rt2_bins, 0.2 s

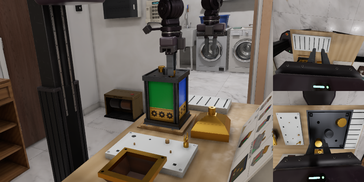R 466 -16 186, 0 0 -100, -8 100 0, 24. L 534 278 206, 0 0 -100, 100 0 0, 18. Base. Camera 758 -798 376, -47 83 -29, 88 47 -6

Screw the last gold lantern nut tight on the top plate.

0 128 128 128 128 128 128 165 128 128 128 128 128 128 214 128 128 128
